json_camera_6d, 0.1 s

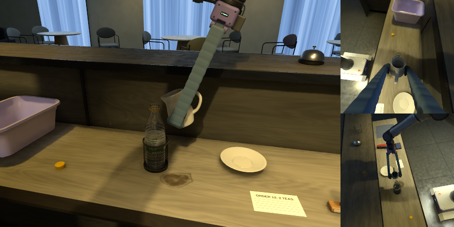R 30 -5 708, -36 83 43, 21 -38 90, 73. Camera 1219, 1 -92 -39
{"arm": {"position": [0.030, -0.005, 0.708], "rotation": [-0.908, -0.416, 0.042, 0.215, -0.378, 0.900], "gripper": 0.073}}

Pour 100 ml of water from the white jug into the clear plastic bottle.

{"arm": {"position": [0.030, -0.006, 0.708], "rotation": [-0.908, -0.417, 0.042, 0.216, -0.379, 0.900], "gripper": 0.064}}
